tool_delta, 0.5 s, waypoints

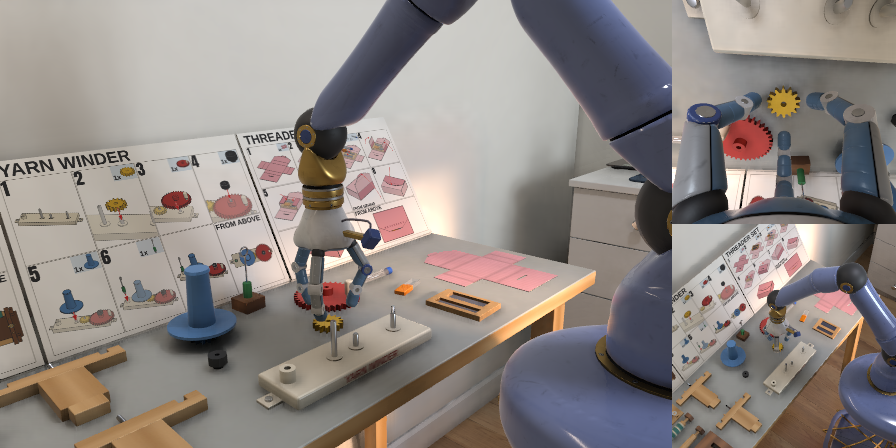R -23 336 786, 0 100 0, -96 0 -28, 58, tips 0 -37 147, 32 19 147, -32 19 147. Base. Camera 378, -1 26 96, 100 3 0

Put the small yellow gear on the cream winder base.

R500501529500500498501t500500500i500500500m500500500
